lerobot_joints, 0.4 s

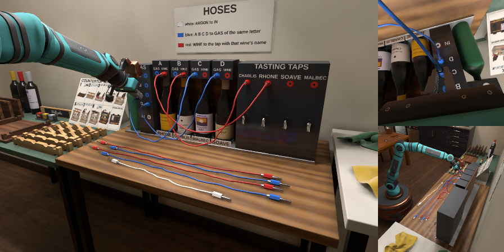R joints -20 18 86 -34 31 44, 960 254 218, 78 -3 -63, 4 100 0, 15. Camera 99 -403 427, 86 41 -32, 42 -91 -3
{"j1.pos": -19.7, "j2.pos": 17.7, "j3.pos": 86.3, "j4.pos": -33.7, "j5.pos": 31.2, "j6.pos": 43.9, "grip.pos": 13}

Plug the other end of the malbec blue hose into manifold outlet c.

{"j1.pos": -19.5, "j2.pos": 18.7, "j3.pos": 85.2, "j4.pos": -34.0, "j5.pos": 30.8, "j6.pos": 43.9, "grip.pos": 0}
